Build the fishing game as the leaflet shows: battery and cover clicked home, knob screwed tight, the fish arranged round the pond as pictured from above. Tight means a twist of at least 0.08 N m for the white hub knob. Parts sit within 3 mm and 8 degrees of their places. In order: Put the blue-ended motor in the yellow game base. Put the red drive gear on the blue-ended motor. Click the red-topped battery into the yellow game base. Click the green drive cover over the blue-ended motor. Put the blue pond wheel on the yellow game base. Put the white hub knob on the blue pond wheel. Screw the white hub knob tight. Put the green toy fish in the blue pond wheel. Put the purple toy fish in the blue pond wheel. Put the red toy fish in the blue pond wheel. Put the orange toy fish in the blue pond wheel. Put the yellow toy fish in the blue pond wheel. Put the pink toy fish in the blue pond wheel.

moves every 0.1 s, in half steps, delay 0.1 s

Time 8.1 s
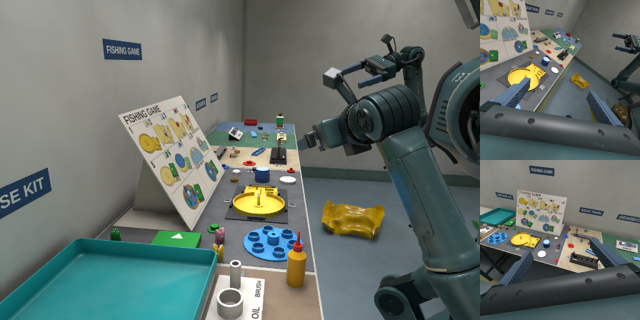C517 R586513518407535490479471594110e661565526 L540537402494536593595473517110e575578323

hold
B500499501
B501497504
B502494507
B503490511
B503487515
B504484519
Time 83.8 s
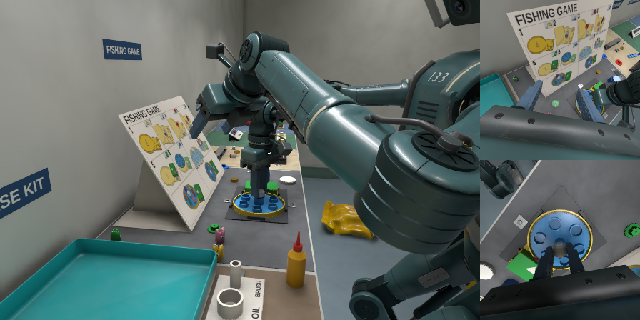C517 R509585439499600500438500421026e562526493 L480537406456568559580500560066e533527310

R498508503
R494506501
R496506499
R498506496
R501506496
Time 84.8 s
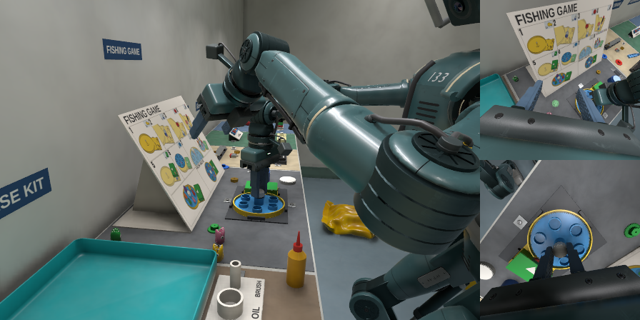C517 R509585439500600500438500421026e561526493 L480537406456568559580500560066e533527310

R498506503
R499506502
R500506500
hold
hold
R500504500500512500500
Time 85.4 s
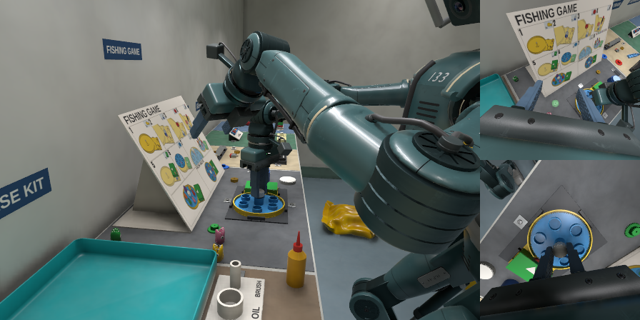C517 R509585439500600500438500421026e562526493 L480537406456568559580500560066e533527310

R500504500500538500500
R500504500500566500500
R500502500498586499500
R500504500500594497500
R500502500501598498500
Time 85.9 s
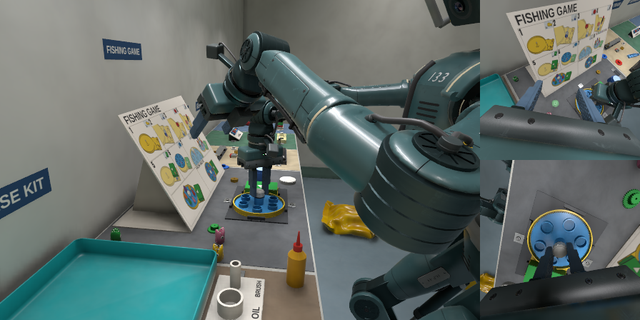C517 R509585439500600500408500460026e562527493 L480537406456568559580500560066e533527310

R500502500500598500500
R500504500500598500500
R500502500501598498500
R500502500501598498500
R500502500501598498500
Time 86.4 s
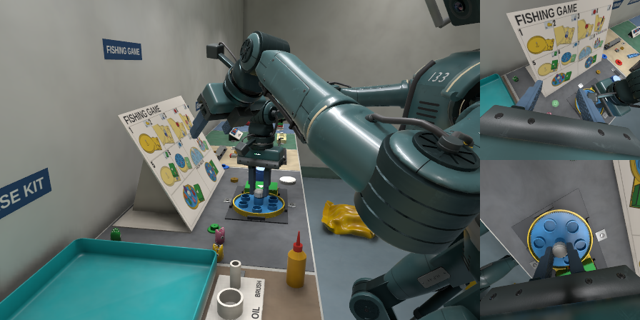C517 R509585439500600500411500545026e562527493 L480537406456568559580500560066e533527310

R500502500500596497500
R499502502498598499500
R499502502500598500500
R500502500501598498500
R500502500500596497500
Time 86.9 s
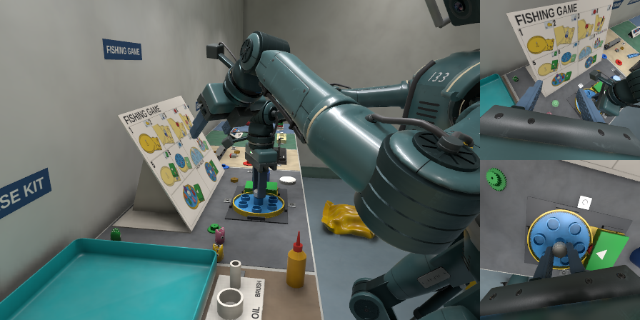C517 R509585439500600500478500598026e562528493 L480537406456568559580500560066e533527310

R500502500498598499500
R500502500500598500500
R499502502500598500500
R499502502500598500500
R499502502500598500500
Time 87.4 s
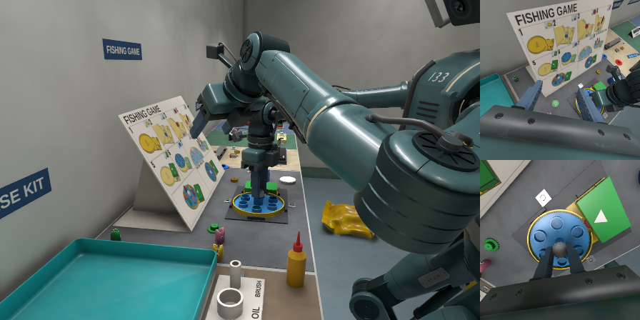C517 R509585439500600500567500574026e562530493 L480537406456568559580500560066e533527310

R500502503500598500500
R500502503501596498500
R500502503501598498500
R499502502500598500500
R500502503501598498500
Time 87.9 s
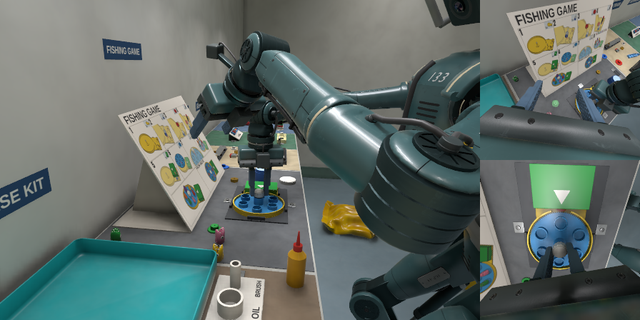C517 R509585439500600500600500495026e562532492 L480537406456568559580500560066e533527310

R500500503501586498500
R500500503500550500500
R500500503500518500500
hold
hold
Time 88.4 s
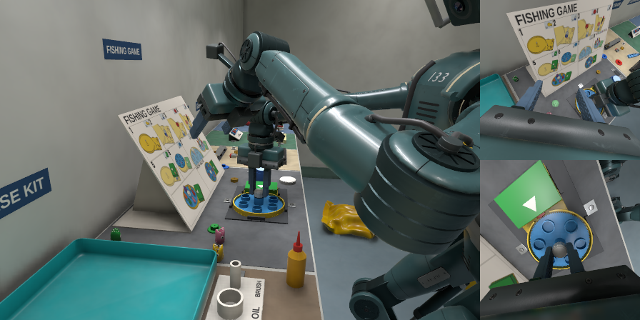C517 R509585439500600500590500456026e562533492 L480537406456568559580500560066e533527310

R499500502501494498510
R499500502501484498509
R501500498498462499500
R501500498497438500500
R500500500499416502500
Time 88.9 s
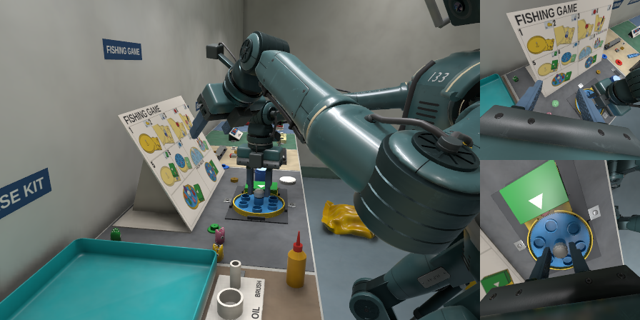C517 R509586440500600500596499474035e562532492 L480537406456568559580500560066e533527310

R500500500500400500500
R500500500500392500500
R500500500499390502500
R500500500499392502500
R500500500500392500500
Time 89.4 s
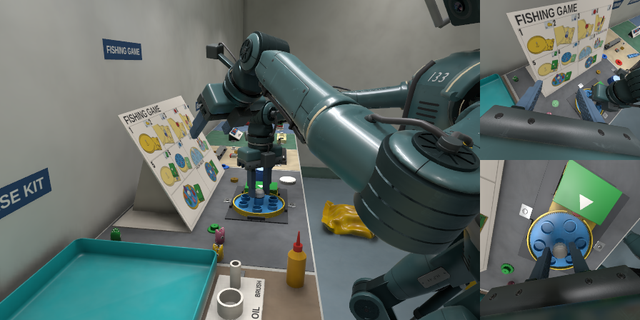C517 R509586440500600500580500560035e562530493 L480537406456568559580500560066e533527310

R498500499500392500500
R500500500499390502500
R500498500499390502500
R500498500500390500500
R500500500500390500500
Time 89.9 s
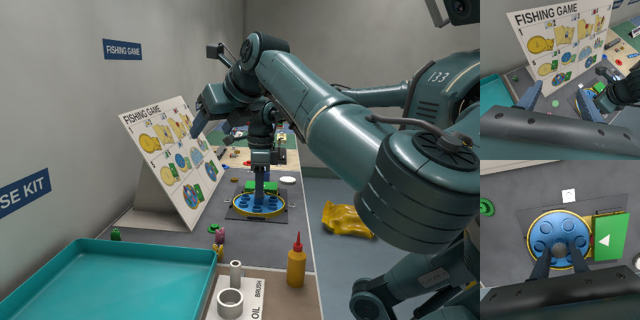C517 R509585440500600500494500600035e562529493 L480537406456568559580500560066e533527310

R500502500499390502500
R500500500499392502500
R500500500500390500500
R500500500500392500500
R500500500500392500500
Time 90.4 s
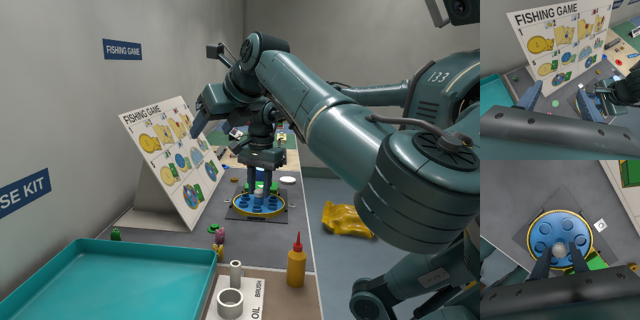C517 R509586440500600500414500550035e562527493 L480537406456568559580500560066e533527310

R500500500499390502500
R500500500499390502500
R500500500500392500500
R500500500500390500500
R500500500500390500500
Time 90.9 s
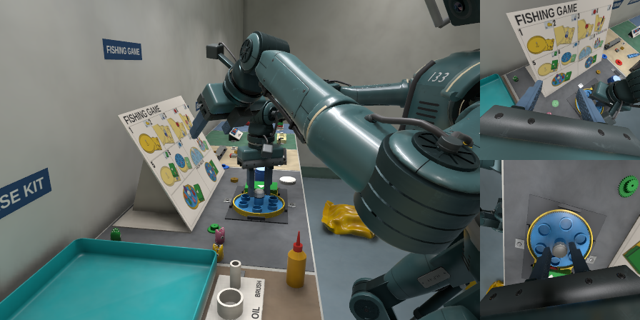C517 R509586439500600500410500457035e561526493 L480537406456568559580500560066e533527310

R500500500500390500500
R500500500500392500500
R500500500500398500500
R500500500500434500500
R500500500500474500500
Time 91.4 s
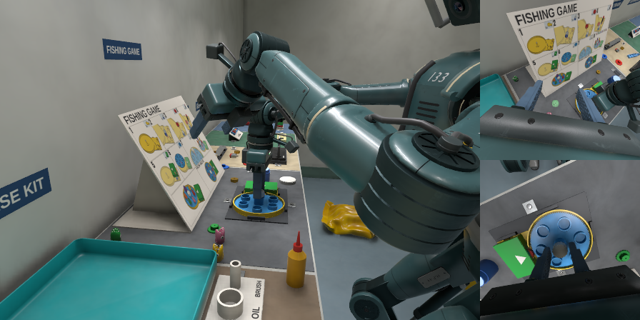C517 R509586440500600500481500402035e561525493 L480537406456568559580500560066e533527310

hold
hold
R500500500500500500482
hold
hold
hold
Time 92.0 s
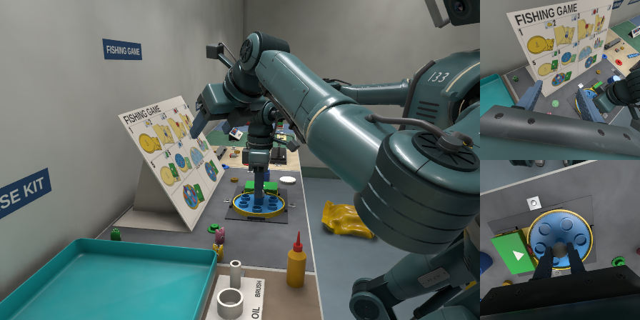C517 R509586439500600500486500401027e561525493 L480537406456568559580500560066e533527310

R500500500500506500500
R500500500500528500500
R500500500500556500500
R500500500500582500500
R500500500500600500500
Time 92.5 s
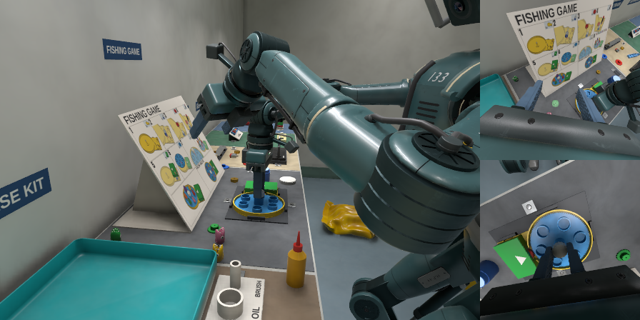C517 R509586439500600500467500406026e561525493 L480537406456568559580500560066e533527310

R500500500500610500500
R500500500500612500500
R500500500498612499500
R500500500500612497500
R500500500501612498500
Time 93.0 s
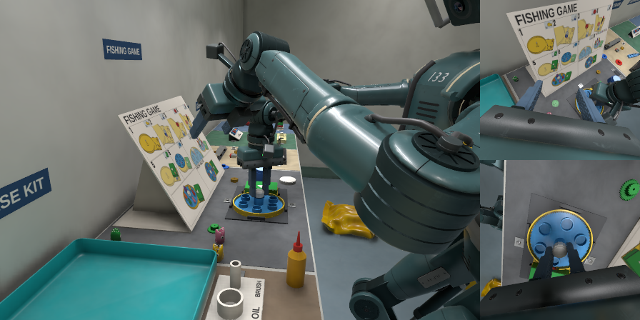C517 R509586439500600500404500471026e561526493 L480537406456568559580500560066e533527310

R500500500501610498500
R500500500500612500500
R500500500501610498500
R500500500501612498500
R500500500500612500500e500514497
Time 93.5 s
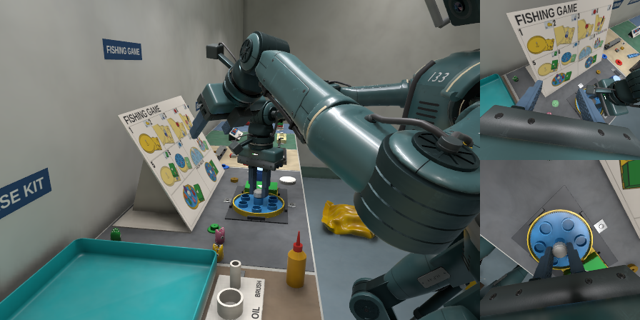C517 R509586439500600500424500565026e561527493 L480537406456568559580500560066e533527310

R500500500500612500500
R500500500500610500500
R500500500501612498500
R500500500498612499500
R500500500498610499500
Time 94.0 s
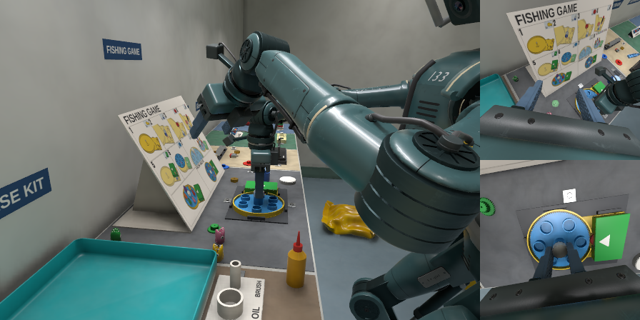C517 R509586439500600500514500599026e562529492 L480537406456568559580500560066e533527310

R499500502500612500500
R499500502501612498500
R500500503501610498500
R500500503501612498500
R500500503500612500500
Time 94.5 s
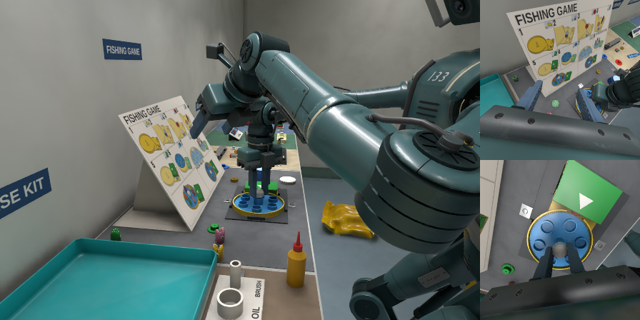C517 R509586439500600500590500543026e562531492 L480537406456568559580500560066e533527310

R499500502501610498500
R500500503501604498500
R500500503501568498500
R500500503500528500500
hold
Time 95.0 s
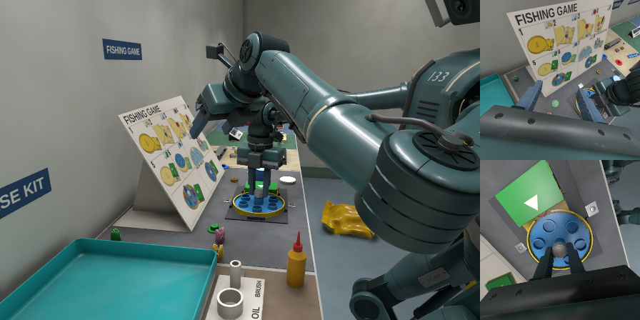C517 R509586439500600500591500458026e562533492 L480537406456568559580500560066e533527310

hold
R499500502500492500510
R499500502500482500509
R500500503500460500500
R500500500500440500500
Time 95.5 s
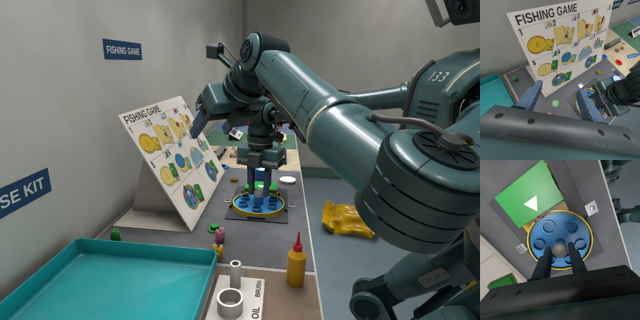C517 R508586440500600500592500460035e562532492 L480537406456568559580500560066e533527310

R501500498500416500500
R501500498500398500500
R500500500500392500500
R500498500499392502500
R500498500499390502500
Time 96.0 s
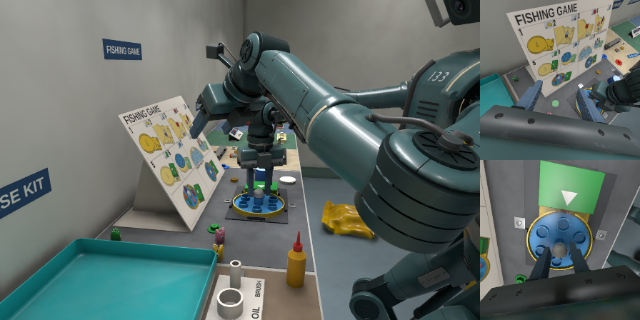C517 R509586440500600500594500534035e562531492 L480537406456568559580500560066e533527310

R500500500499388502500
R500502500500390500500
R500500500500390500500
R500498500500392500500
R500500500499392502500
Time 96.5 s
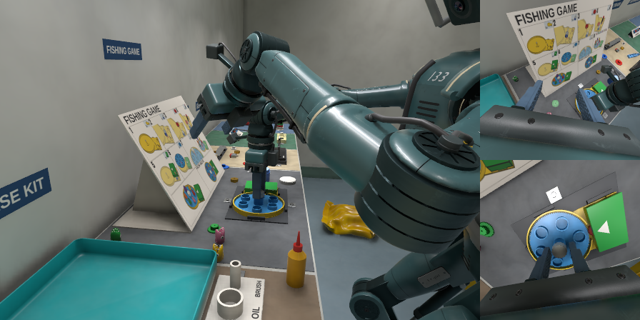C517 R509586440500600500523500597035e562529493 L480537406456568559580500560066e533527310

R500500500499390502500
R500500500500390500500
R500500500500388500500
R498500499500390500500
R500500500499392502500
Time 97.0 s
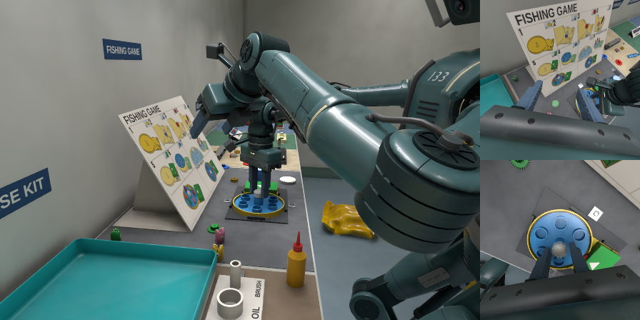C517 R509586439500600500431500573035e562527493 L480537406456568559580500560066e533527310

R500500500499390502500
R500500500500390500500
R500500500500392500500
R500500500500390500500
R500500500500390500500
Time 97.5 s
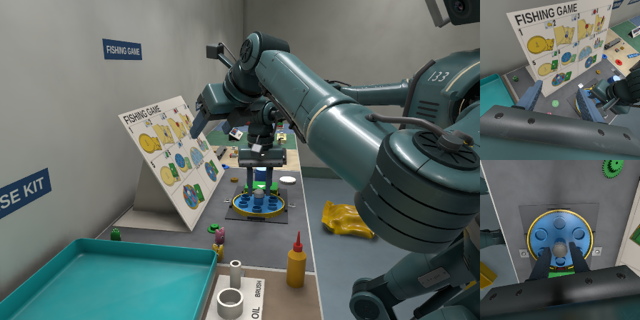C517 R509586439500600500401500484035e561526493 L480537406456568559580500560066e533527310

R500500500500390500500
R500500500500390500500
R500500500498390499500
R500500500498398499500
R500500500499434502500
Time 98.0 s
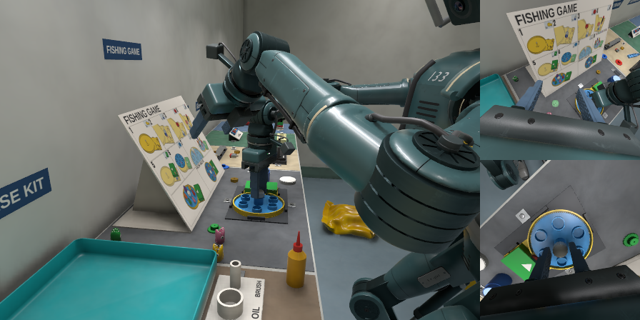C517 R509585440500600500459500409035e561525493 L480537406456568559580500560066e533527310

R500500500499474502500
hold
hold
R500500500501502498482
hold
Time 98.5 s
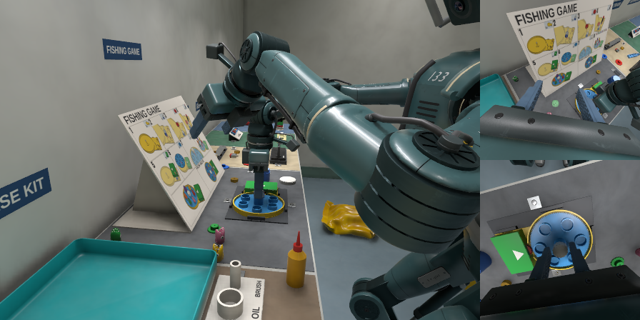C517 R509586439500600499488499401035e561525493 L480537406456568559580500560066e533527310

hold
hold
R500500500500504500500
R500500500502528501500
R500500500502556501500
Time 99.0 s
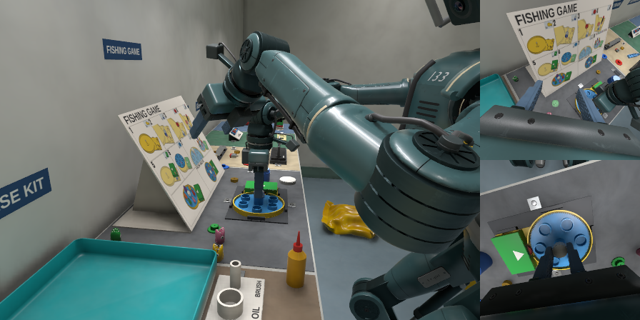C517 R509586439501600500486500401026e561525493 L480537406456568559580500560066e533527310

R500500500500582500500
R500500500500600500500
R500500500500610500500
R500500500501612498500
R500500500501612498500
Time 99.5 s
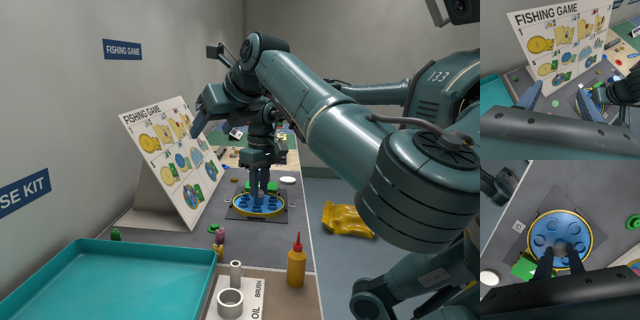C517 R509586439500600500423500436026e561525493 L480537406456568559580500560066e533527310

R500500500501610498500
R502500501501612498500
R502500501501610498500
R500500500501610498500
R500500500501612498500
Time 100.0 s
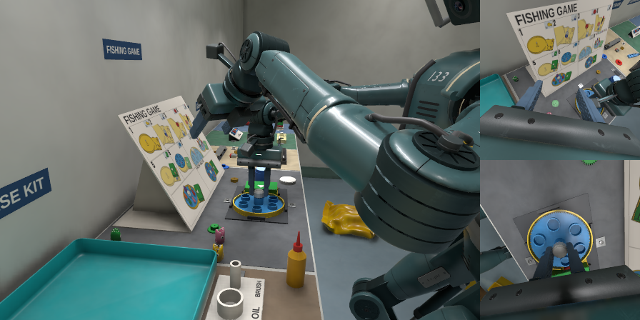C517 R509585439500600500405500530026e561526493 L480537406456568559580500560066e533527310

R500500500501612498500e501512498
R500500500500612500500
R500500500500610500500
R500500500498610499500
R500500500500612497500
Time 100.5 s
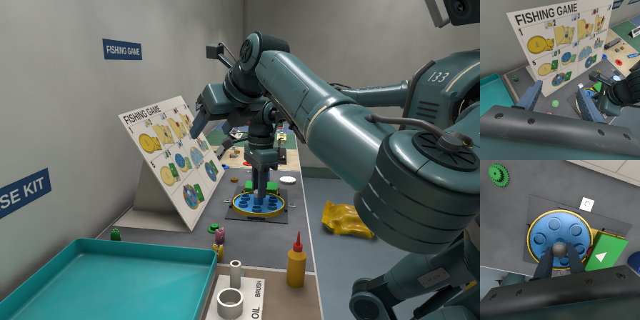C517 R508585439500600500474500596026e562528493 L480537406456568559580500560066e533527310

R502500501500612497500
R500500500500610500500
R500500500500612500500
R500500500500612500500
R500500500500612500500
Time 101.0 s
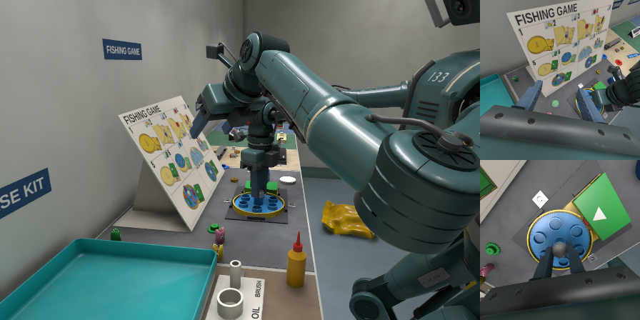C517 R509586439500600500567500575026e562530493 L480537406456568559580500560066e533527310

R500500500501612498500
R500500500501610498500
R500500500500612500500
R502500501500606500500
R502498501501568498500
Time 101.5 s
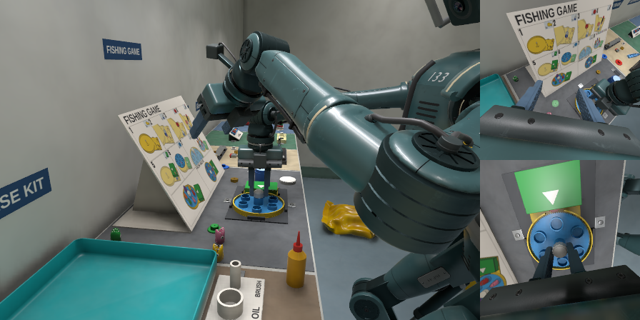C517 R508586439500600500599500484026e562531493 L480537406456568559580500560066e533527310

hold
hold
R499500502500500500500
R499500502500500500510
R499500502500494500509
